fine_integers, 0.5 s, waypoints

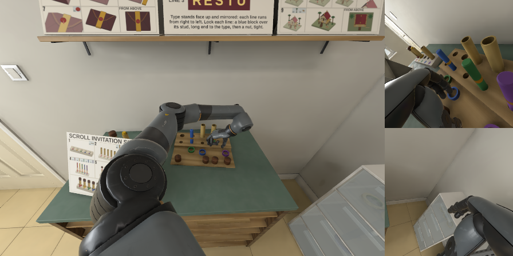R 543 -205 431, 0 0 -100, 100 0 0, 96, tips 17 -13 122, 29 106 123, 6 107 125, -18 107 121. L 555 411 98, -1 1 -100, 53 -85 -1, 50, tips 17 -13 123, 27 -80 125, 6 -80 124, -13 -41 66. Base. Head 52 37. Camera 104 69 635, 49 63 -60, 79 -62 0
54325,-20478,43087,22227,22190,-3,9600,1683,-1271,12193,2906,10596,12350,560,10699,12461,-1797,10679,12108,55499,41136,9784,-30092,-8689,146,5021,1700,-1330,12334,2656,-7995,12471,560,-8007,12446,-1315,-4065,6645,0,0,0,9076,6475

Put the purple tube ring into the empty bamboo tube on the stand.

54332,-20494,43076,22232,22202,2,9600,1682,-1267,12195,2905,10593,12351,560,10697,12462,-1797,10676,12109,61080,36618,6702,-29968,-9085,28,5030,1708,-1314,12334,2702,-8027,12472,560,-7965,12444,-1334,-4063,6656,5,4,-3,9071,6474
